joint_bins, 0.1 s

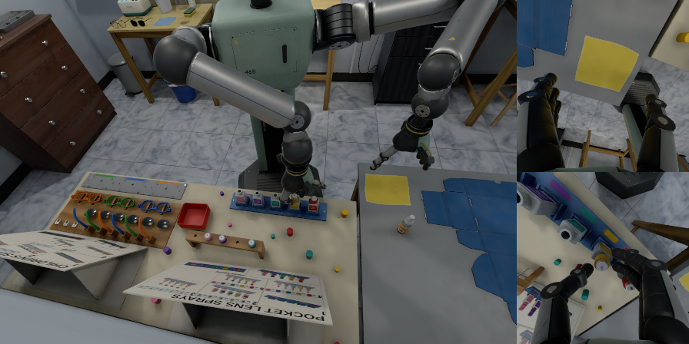R joints 114 -5 -121 89 -58 24 61, 499 66 856, 0 0 -100, -55 83 0, 28, tips 0 -24 145, 23 22 147, 0 22 147, -23 93 136. L joints 137 68 -141 121 -77 11 -130, 419 393 890, -1 0 -100, 4 -100 0, 126, tips 0 76 145, 23 -74 147, 0 -74 147, -23 -74 147. Torso joints 649. Base. Camera 916 24 1557, -60 -9 -79, 1 99 -12

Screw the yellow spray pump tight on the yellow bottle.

134 125 122 131 138 131 89 57 128 128 128 128 128 128 128 128 128 128 130 127 128 128 128 128 128 128 128 255 128 128 128 128 128 128 128 128 128 128 128 128 127 128 128 128
